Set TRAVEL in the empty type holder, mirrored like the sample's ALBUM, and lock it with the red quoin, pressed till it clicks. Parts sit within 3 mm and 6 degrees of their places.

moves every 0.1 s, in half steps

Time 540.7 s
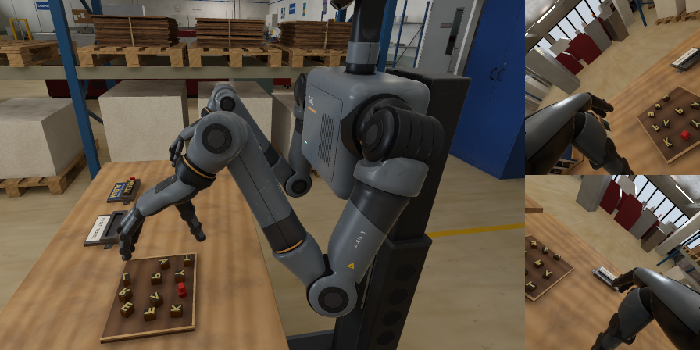C526 R446597471501600500402501481096t517487622i529606624m506607625r482607621e528614476 L459588360500600499598500519096t517513622i529394623m506393625r482393621e534610359

hold
Lm500502500
Lm500519499r501511501
Lm500544486r504542495
Li500501500m500555464r505563468
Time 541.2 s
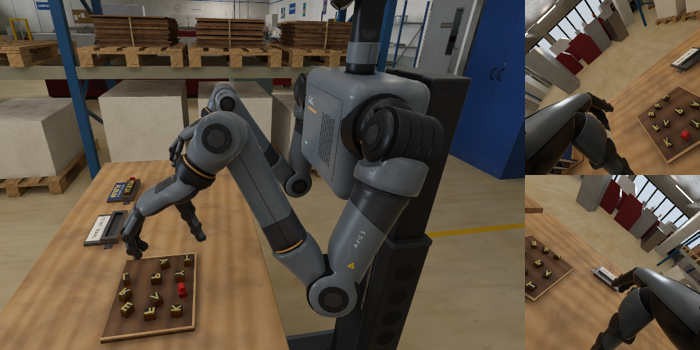C526 R446597471501600500402501481096t517487622i529606624m506607625r482607621e528614476 L459588360500600499598500519086t517513622i529394624m506427617r485422620e534610359

Lm500542457r504551450
Lm500518469r501524457
hold
Lm500501494r500501493
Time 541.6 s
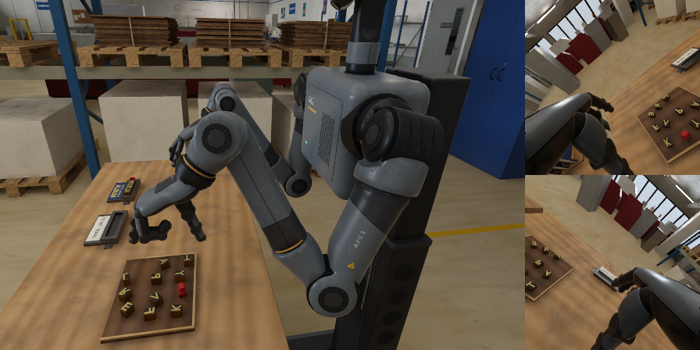C526 R446597471501600500402501481096t517487622i529606624m506607625r482607621e528614476 L459588360500600499598500519071t517513622i529395624m506456579r487461571e534610359

Li500501501m500501496r500499495
L500498500t500494502i499511502r500499496
L500496500t500489502i498517502m500500498e500498488
Lt500488501e499496484
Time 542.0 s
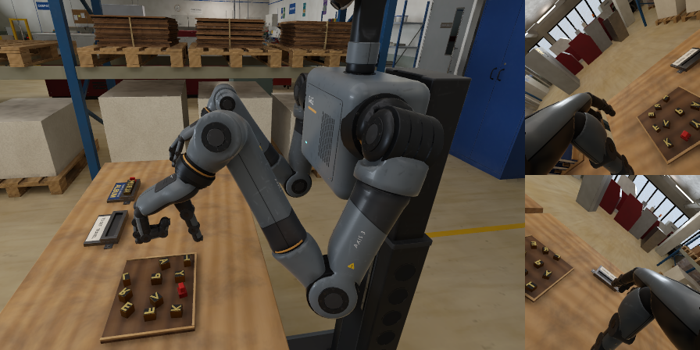C526 R446597471501600500402501481096t517487622i529606624m506607625r482607621e528614476 L459587360500600499598500519056t517505624i528409626m506456575r487460567e534610358

Lt500489500i499509499
Lt500490499i499509499
Lt500488500i499510500
Lt500487500i499512500
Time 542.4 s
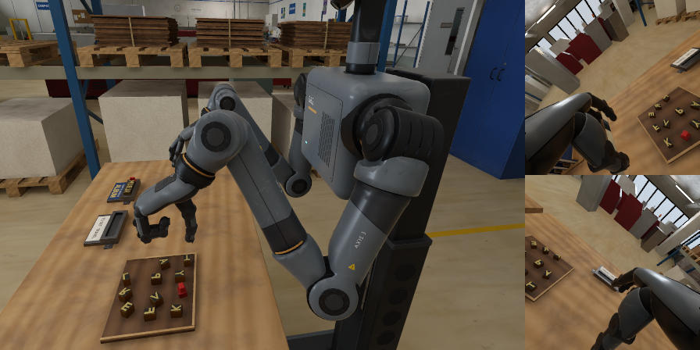C526 R446597471501600500402501481096t517487622i529606624m506607625r482607621e528614476 L459587360500600499598500519037t517491623i527420625m506456575r487460567e534610357

Lt500488500i499511500
Lt500490500i500505500
Lt500493500i500503500 B496500496
Lt500493499i499512497m500500499r500500499 B485500485
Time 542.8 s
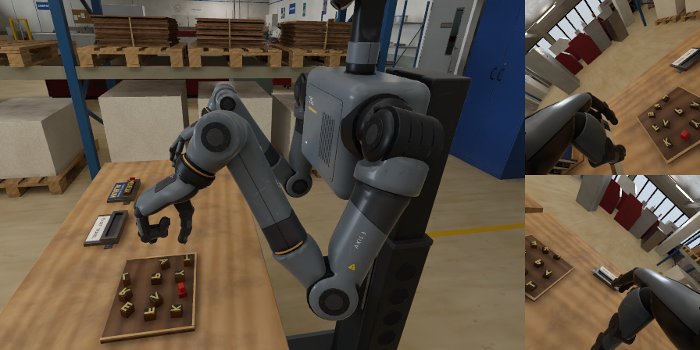C526 R447598471501600500402501482096t517487622i529606623m506607625r482607621e529614476 L459588361501600499598499518021t517480624i526429625m506456575r487460567e535610357

Lt500501500i500501500m500500501r500500499 B471501470
R511496506 Lt500499500i500501500m500500501r500501500 B458502456
L514492507i501495501r500500501 B448503447
Lt500499500 B442503443
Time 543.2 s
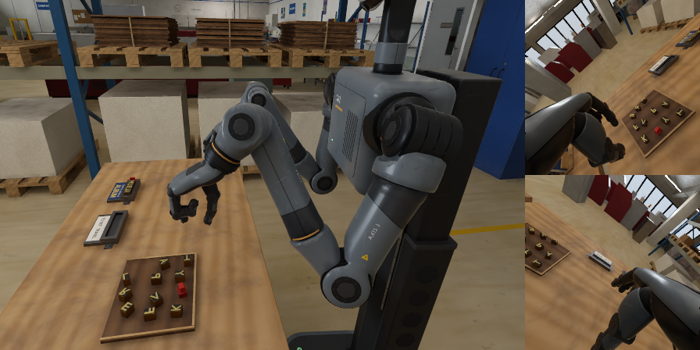C526 R474597490501600500400501496096t517487622i529606623m506607625r482607621e551614482 L471587379500600499600500505018t517478623i526431625m506456575r487460567e543610363

Lm500500499 B439503441
B442503443
L497502496 B448503449
B458502459
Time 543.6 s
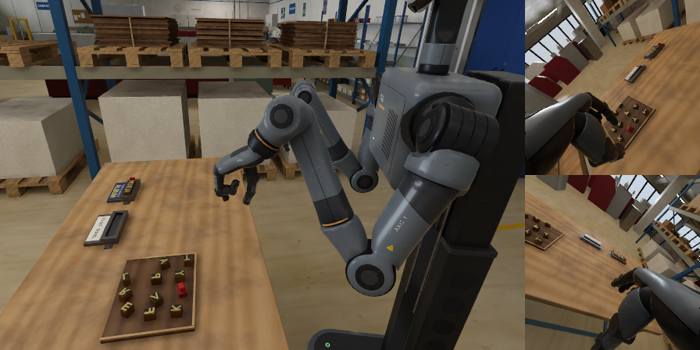C526 R511597507500600499401500513096t517487622i529606623m506607625r482607621e586614487 L488587398500600499599500488019t517478623i526430625m506456575r487460567e557610371

B470501473
R491502498 B485501487
L491504496 B497500494
B504500488
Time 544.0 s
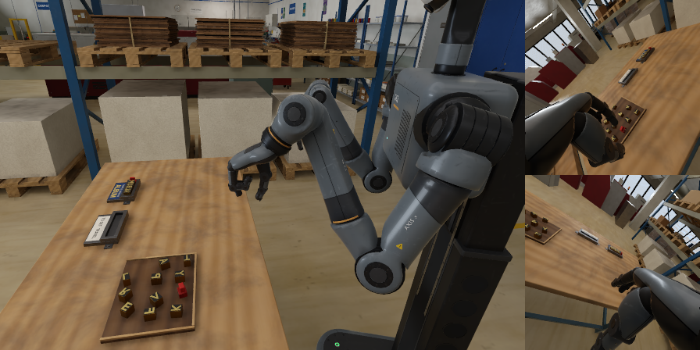C526 R519597510500600499401500516096t517487622i529606623m506607625r482607621e597614486 L493587401500600499599500484019t517478623i526430625m506456575r487460567e562610372

B507500474
L501500504 B510500459
R505500505 B512500448
L501498506 B514500439
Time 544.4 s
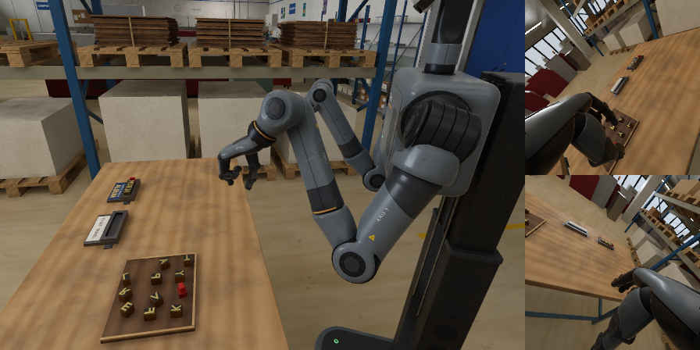C526 R525597522500600499404501528096t517487622i529606623m506607625r482607621e599614489 L486587418500600499596500472019t517478623i526430625m506456575r487460567e552610379

B516499432
R498500500 B518499426
R500500502 B519499422
B519499421
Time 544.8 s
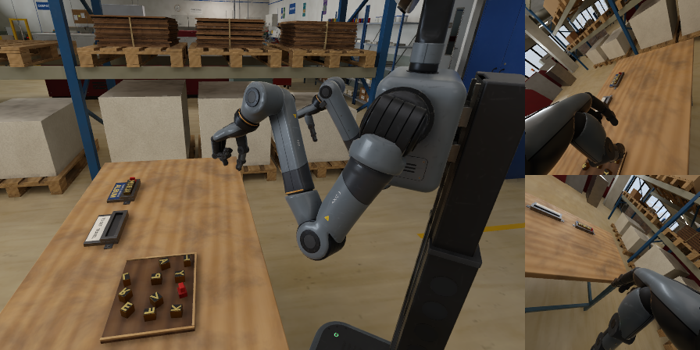C526 R539597541500600499412501548096t517487622i529606623m506607625r482607621e605614493 L478587448500600499588500452019t517478623i526430625m506456575r487460567e536610395

Re495500493 B519499420
B518499423
B517499429
B516499435
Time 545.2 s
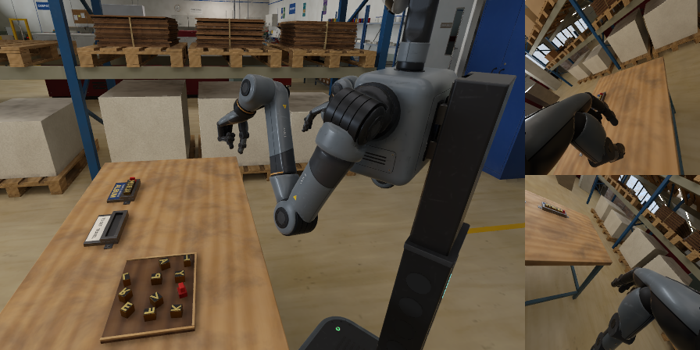C526 R559597557500600499425501566096t517487622i529606623m506607625r482607621e611614495 L479587480500600499575500434019t517478623i526430625m506456575r487460567e523610416

B514499445
B511499455
B508499468
R499498496 L501500496 B505500481
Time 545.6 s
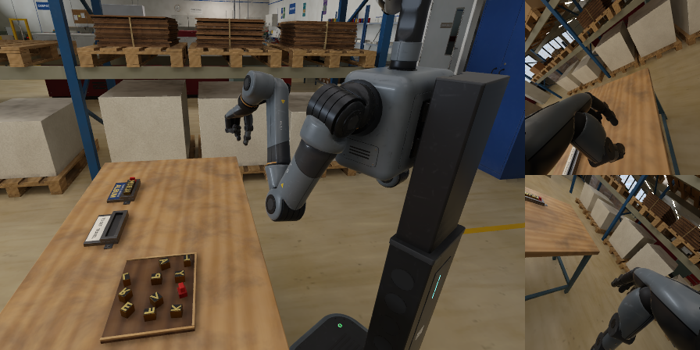C526 R571597564500600499434501575096t517487622i529606623m506607625r482607621e616614496 L482587498499600499566500425019t517478623i526430625m506456575r487460567e517610430

R497498496 L499500494 B502500494
Re507500505
hold
hold
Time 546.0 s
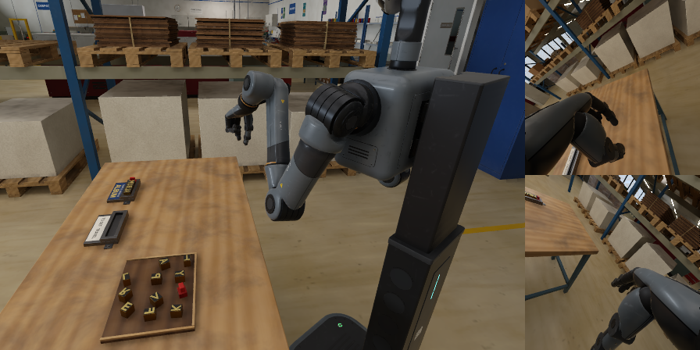C526 R571597564500600499434501575096t517487622i529606623m506607625r482607621e617614496 L482587497499600499566500425019t517478623i526430625m506456575r487460567e517610431

hold
hold
L498502498
L493512493498502498500
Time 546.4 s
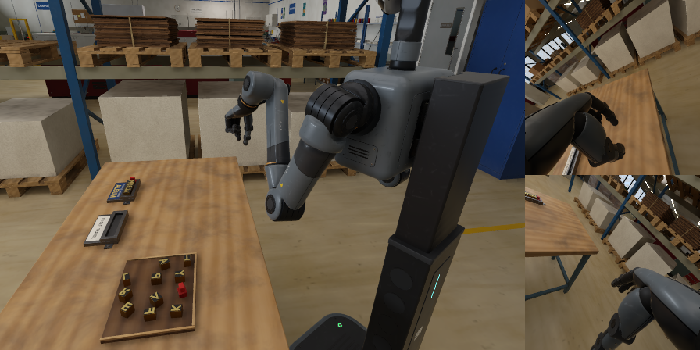C526 R571597564500600499434501575096t517487622i529606623m506607625r482607621e617614496 L482588497500600499566499425019t517478623i526430625m506456575r487460567e517610431

L483530485497506496500
L470548473497508495500e507508452
L461566459495510493500e509510431
L456580443495512493500e516508415
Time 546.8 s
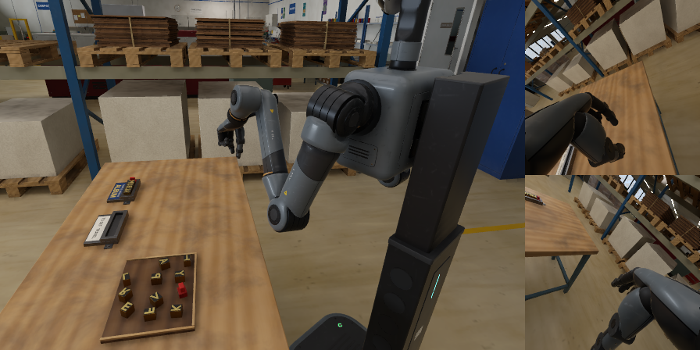C526 R571597564500600499434501575096t517487622i529606623m506607625r482607621e617614496 L475600490504600495560494421019t517478623i526430625m506456575r487460567e518611421

L453590426496512491500e523504402
L453594409498512490500e529496390
L455592395500512492500e534486383
L458582382503510495500e537474380
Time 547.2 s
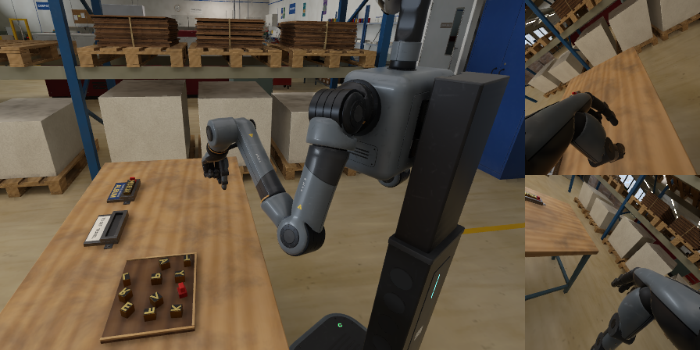C526 R571597564500600499434501575096t517487622i529606623m506607625r482607621e617614496 L466619469510599493552489415019t517478623i526430625m506456575r487460567e525611398

L462570371504508497500e541462380
L466554368504506501500e543452386
L470536371507502503500e541444396
L474520379505500507500e539438407
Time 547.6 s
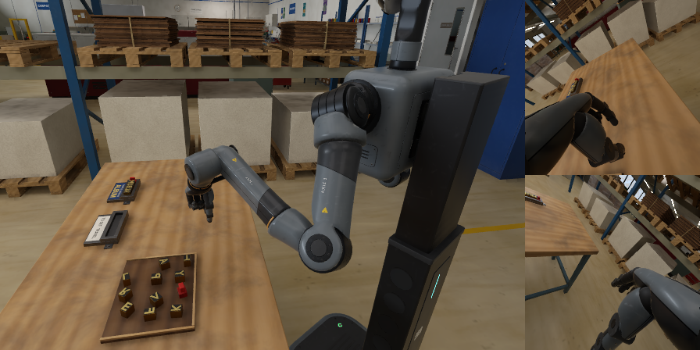C526 R571597564500600499434501575096t517487622i529606623m506607625r482607621e617614496 L459630441509600497549493413019t517478623i526430625m506456575r487460567e534601374

L476506391504500509500e533438420
L479496406504500509500e526440436
L483492424504500509500e522446447
L487490443502500508500e517456462
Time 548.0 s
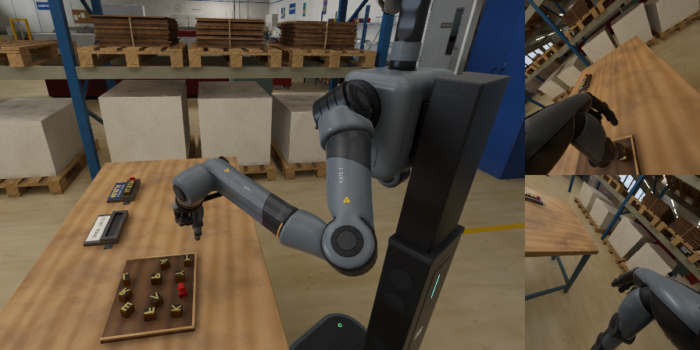C526 R571597564500600499434501575096t517487622i529606623m506607625r482607621e617614496 L455629422502600500549499413019t517478623i526430625m506456575r487460567e540588359

L491490463501500506500e509470476
L496494480e506482487
L499498494
L500500498
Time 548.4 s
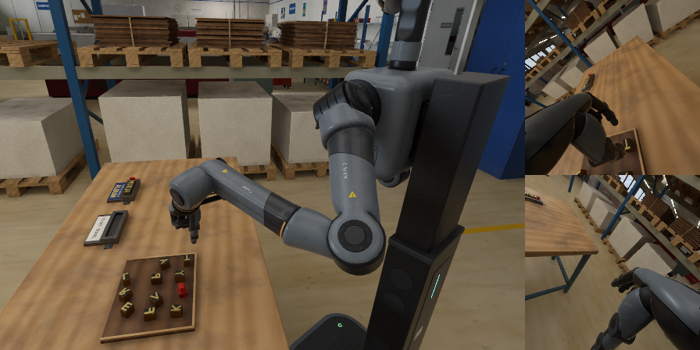C526 R571597564500600499434501575096t517487622i529606623m506607625r482607621e617614496 L453627419500600500549500413019t517478623i526430625m506456575r487460567e541583355

hold
hold
L494510501
L486522501
L480536500
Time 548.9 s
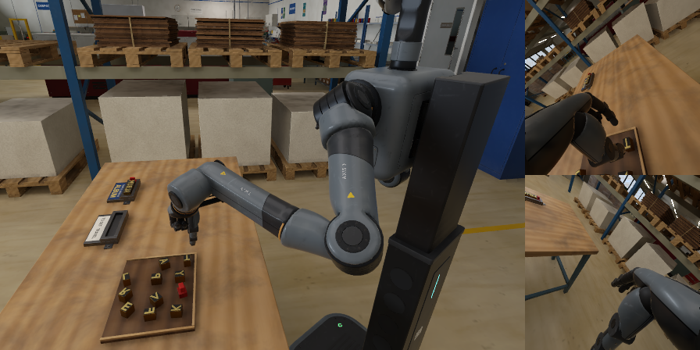C526 R571597564500600499434501575096t517487622i529606623m506607625r482607621e617614496 L452630419500600500549500413019t517478623i526430625m506456575r487460567e540584356

L478548502500502500500
L482556502
L486560501
L494552501
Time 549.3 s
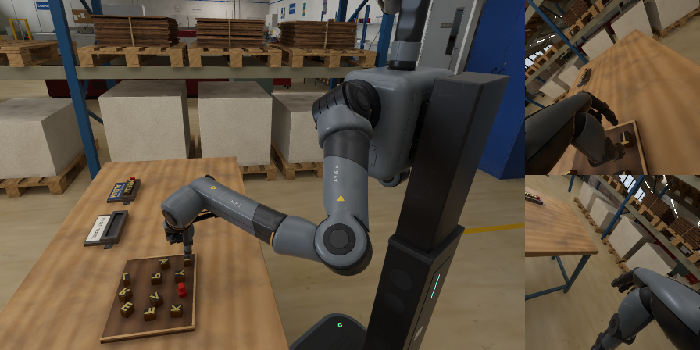C526 R571597564500600499434501575096t517487622i529606623m506607625r482607621e617614496 L448642419501600500548500412019t517478623i526430625m506456575r487460567e537587359

L498540500i500499500
L500528500t500496500i500504500r500500499
L502522502t500498500i500501500
L500514500t500496500i500504500
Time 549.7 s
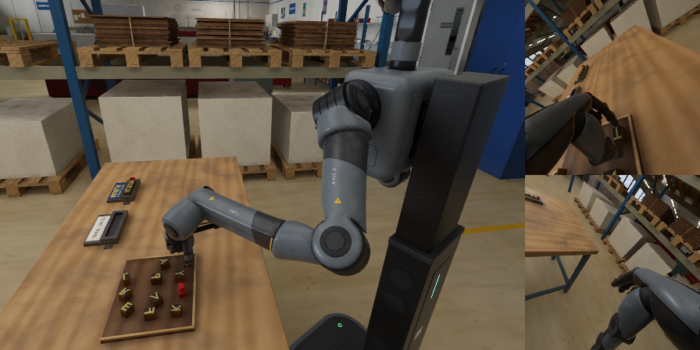C526 R571597564500600499434501575096t517487622i529606623m506607625r482607621e617614496 L448649419500600500548500412015t517476623i525432625m506456575r487460567e537589360

L500506500t500496500i500504500
L500502500
Lt500497500i500504500
Li500503499
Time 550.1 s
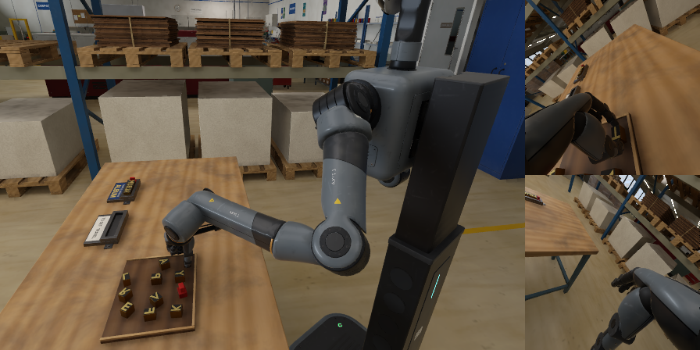C526 R571597564500600499434501575096t517487622i529606623m506607625r482607621e617614496 L448650419500600500548500412011t517473624i525435625m506456575r487460566e537590360

Lt500492498i499508497m500500498r500500498
L500498500t501486496i499513495m500500497r500500497
L500486500t502485496i499513496m500500497r500500497
L496470501500498500500i499514496m500500497r500500497
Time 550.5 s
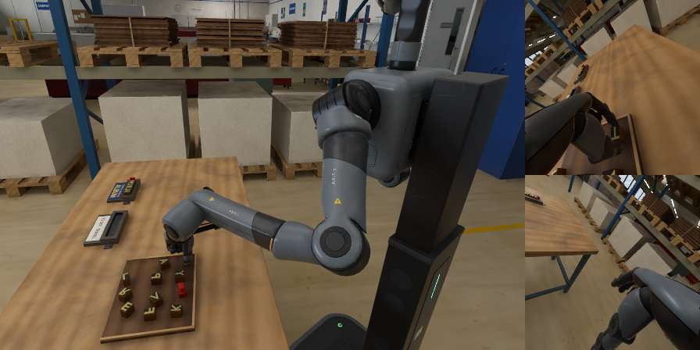C526 R571597564500600499434501575096t517487622i529606623m506607625r482607621e617614496 L448648419500600500548500412009t516471623i525436624m506456572r487460563e537589360

L481452508500486500500m500500497r500500497
L463442518500470500500m500500497r500500497
L431448532500452500500m500500497r500500497
L402464542500438498500e441548563
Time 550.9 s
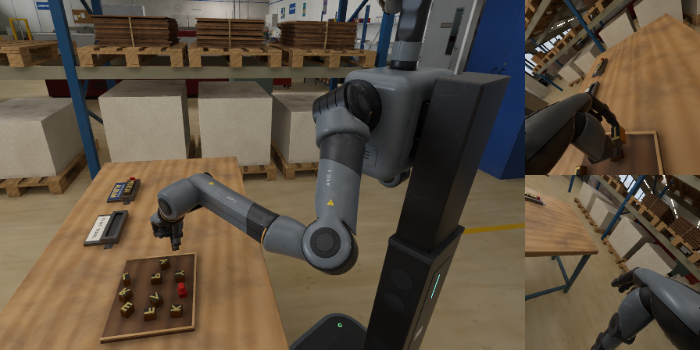C526 R571597564500600499434500575096t517487622i529606623m506607625r482607621e617614496 L437637423500600500570500428009t516472623i525436624m506456568r487460560e533591363

L387480549500426498500m500500497r500499497
L384490552498420500500
L388496551498418500500t504486496m500500497
L390498552498418500500m500499498r500499499
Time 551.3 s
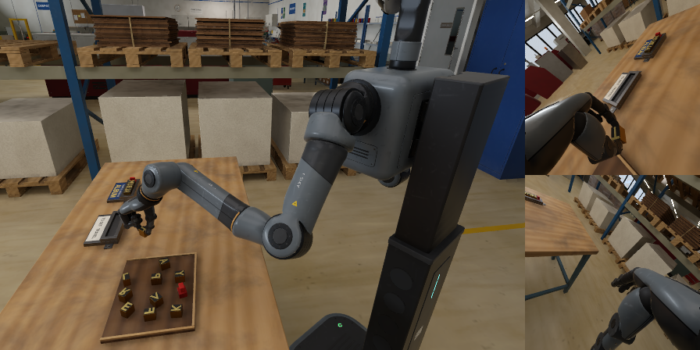C526 R571597564500600499434501575096t517487622i529606623m506607625r482607621e617614496 L412635433501600501598499480009t516472623i525436624m506456565r487459557e515602384

L394500552498424500500
L396502549498430502500
L405506543498440502500
L420508538498452500500
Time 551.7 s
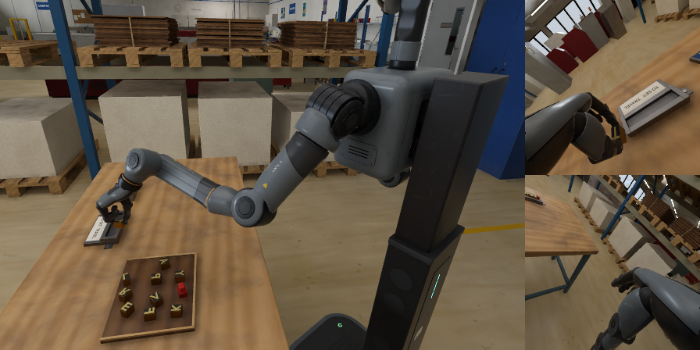C526 R571597564500600499434501575096t517487622i529606623m506607625r482607621e617614496 L390636443501600501596499529009t516471623i525436625m506455564r487458557e497600410

L438510529498466500500
L455512521498478502500
L474516511498488502500
L491516504498494500500
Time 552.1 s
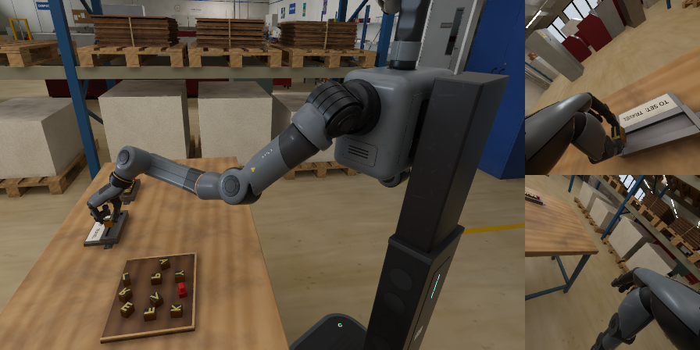C526 R571597564500600499434501575096t517487622i529606623m506607625r482607621e617614496 L381639447500600500590500543009t516471623i525436625m506455564r487458557e488593422

L498510498
L500504500500500502500
hold
hold
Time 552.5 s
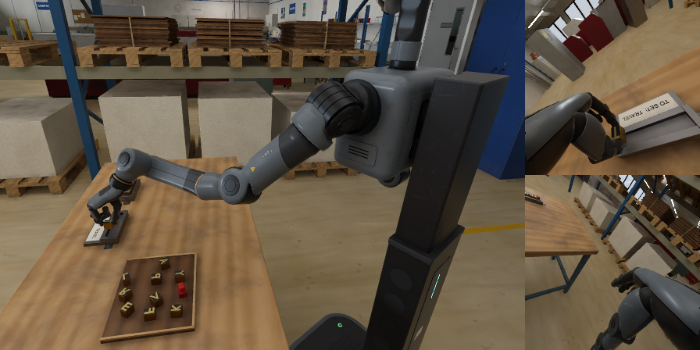C526 R571597564500600499434501575096t517487622i529606623m506607625r482607621e617614496 L381640446500600500590500543009t516471623i525436625m506455564r487458557e487593423

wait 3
L501502496
L501506494500498500500
L501510496500496500500
L500510498
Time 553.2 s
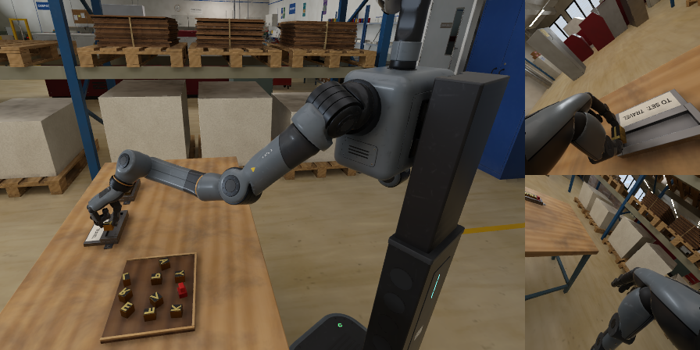C526 R571597564500600499434501575096t517487622i529606623m506607625r482607621e617614496 L381641446500600500589500545009t516471623i525436625m506455564r487458557e488593423

L500510500
L500510500
L502510500
L502510500
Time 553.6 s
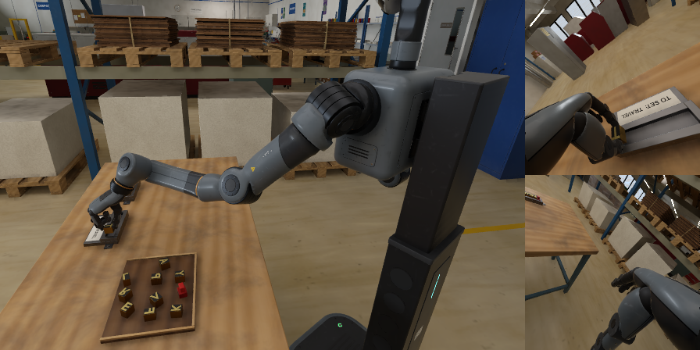C526 R571597564500600499434501575096t517487622i529606623m506607625r482607621e617614496 L381644445500600500589500545009t516471623i525436625m506455564r487458557e488593423

L500510500
L500510500
L500510502
L502510500
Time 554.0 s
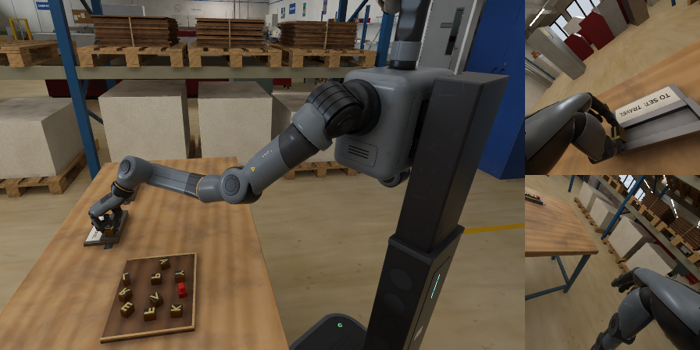C526 R571597564500600499434501575096t517487622i529606623m506607625r482607621e617614496 L381646446500600500589500545009t516471623i525436625m506455564r487458557e488593424

L501506496
L501506494
hold
hold
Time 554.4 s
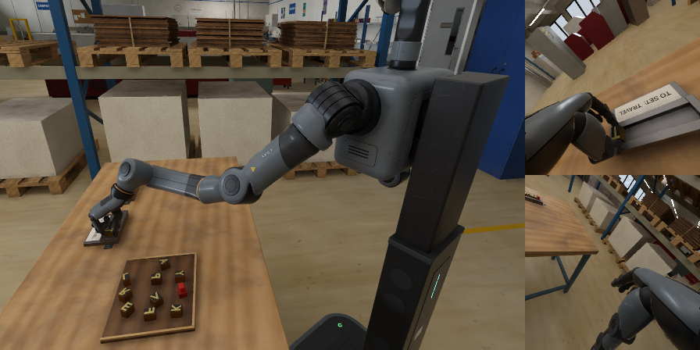C526 R571597564500600499434501575096t517487622i529606623m506607625r482607621e617614496 L381648445500600500589500545009t517471623i525436625m506455564r487458557e488593424

L502500500t503487497i499513496r500499500
Lt501494499i499506499
Lt500501500i500499500r500501500
L500496500t500501500r500501500
L500484500t500502500i500499500
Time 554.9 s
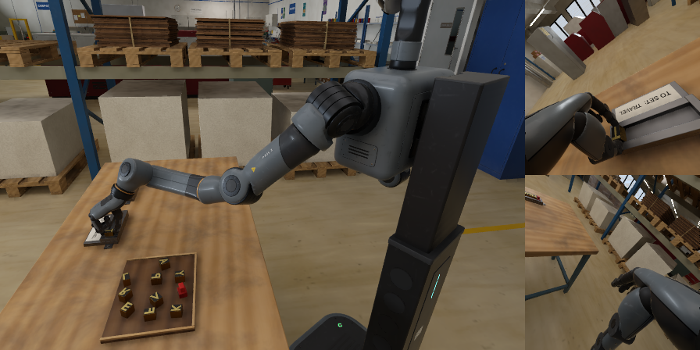C526 R571597564500600499434501575096t517487622i529606623m506607625r482607621e617614496 L382647445500600500589500545012t516473623i525434625m506455564r487458557e488593423

L501470496500506500500t500502500i500498500
L512458477500526500500t500504500i500496500m500500501
L524452455500548500500m500501505r500501505
L535460430502566500500m500500506r500502506e541522386
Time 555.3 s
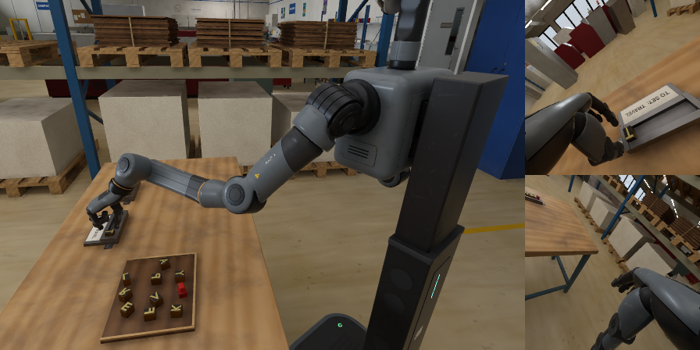C526 R571597565500600499434501575096t517487622i529606623m506607625r482607621e617614496 L384639440500600500596500528017t516476623i526431625m506456565r487459558e492596414

L541474418502578500500i500499500m500500506r500502506e542510371
L541484418500584500500t500501500i500499500m500500506r500500505
L539490421500586500500m500501505r500500504
L538494425502584500500
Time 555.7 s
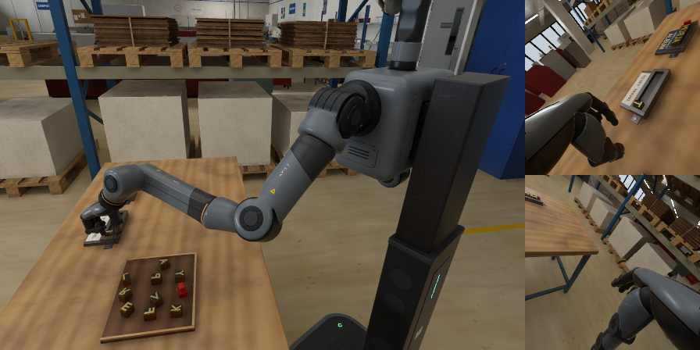C526 R571597564500600499434501575096t517487622i529606623m506607625r482607621e617614497 L393635423500600499595500468018t516477623i526430625m506456573r487460565e500596388

L539498429502586500500
L539498429502586500500r500500501
L539500427502584500500
L539502427502582500500
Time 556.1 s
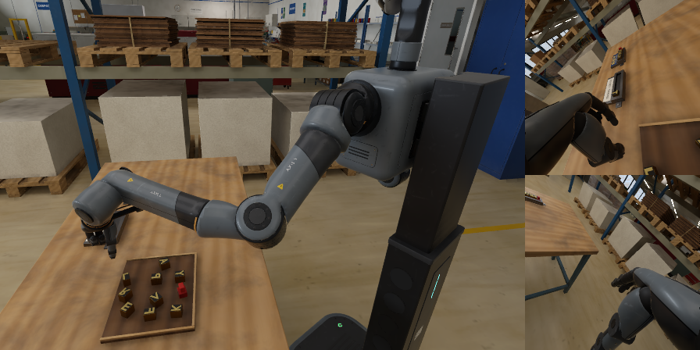C526 R571597564500600499434501575096t517487622i529606623m506607625r482607621e617614497 L402635408500600499557499418018t516478623i526429625m506457575r487460567e501586374

L539504427502578500500
L537504427502572500500
R500500500 L533508432502562500500
L529514443502548500500
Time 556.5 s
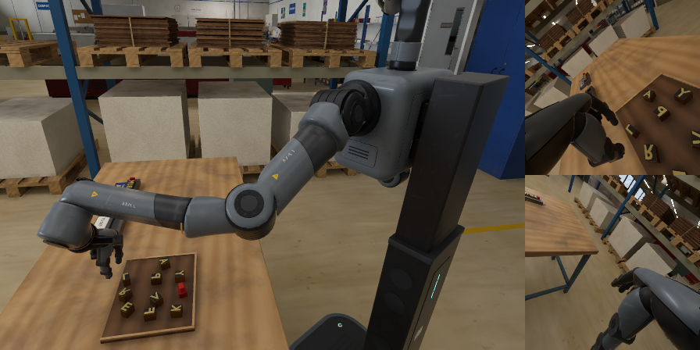C526 R571597564500600499434501575096t517487622i529606623m506607625r482607621e617614497 L410636393499600500508500400018t516478623i526429625m506457575r487460567e495579373

L524520456500536498500
L515522475500522498500
L507520493500510498500
L502512498
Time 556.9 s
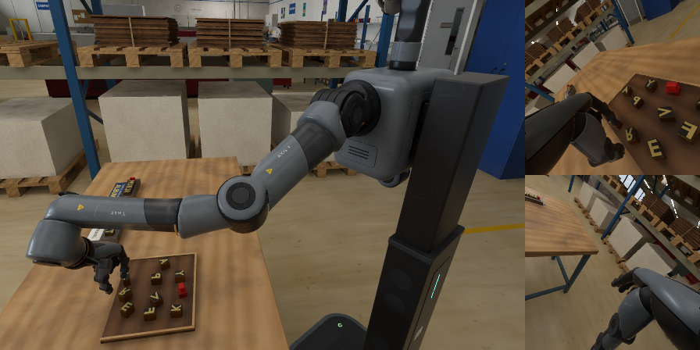C526 R571597564500600499434501575096t517487622i529606623m506607625r482607621e617614497 L413641387500600500490500401018t516478623i526429625m506457575r487460567e492577375

hold
hold
hold
hold
L508504500
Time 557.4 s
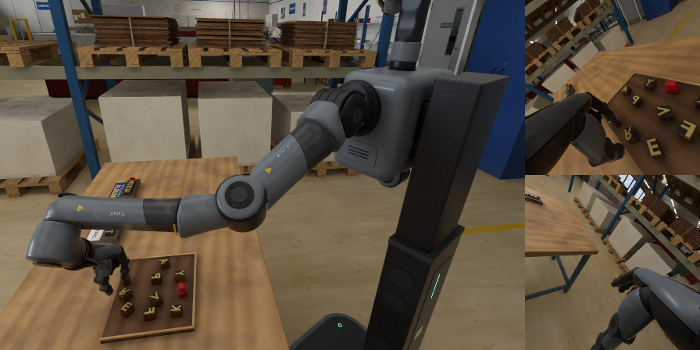C526 R571597564500600499434501575096t517487622i529606623m506607625r482607621e617614497 L413641387500600500490500401018t516478623i526429625m506457575r487460567e492577376

L516510499
L518516498
L514518497
L506518499
